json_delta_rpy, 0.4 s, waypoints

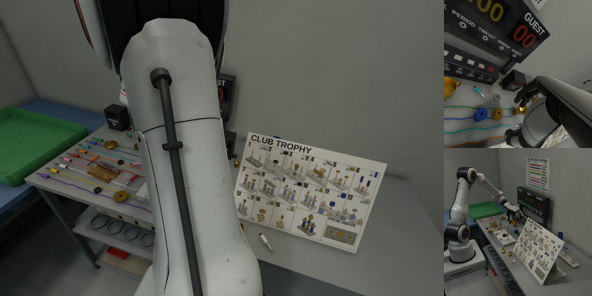R 574 255 148, -3 -14 -99, 84 -54 5, 70, tips 21 20 177, 33 112 178, 9 111 178, -14 57 94, -30 56 85. Base. Camera 20 13 634, 77 16 -62, 27 -96 8

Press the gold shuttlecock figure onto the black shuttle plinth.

{"arm": {"position": {"x": 57.2, "y": -5.4, "z": 0.5}, "rotation": {"roll": 3.0, "pitch": -1.0, "yaw": -20.1}, "grip": 0.48, "thumb": {"thumb_x": 0.1, "thumb_y": 4.4, "thumb_z": 0.0}, "index": {"index_x": 0.0, "index_y": -3.0, "index_z": 0.0}, "middle": {"middle_x": 0.0, "middle_y": -3.1, "middle_z": 0.1}, "ring": {"ring_x": -0.6, "ring_y": 0.0, "ring_z": -1.2}, "little": {"little_x": 0.2, "little_y": 0.1, "little_z": -0.1}}, "base": {"forward": 0.2, "left": -0.2, "turn_left": 0.0}}
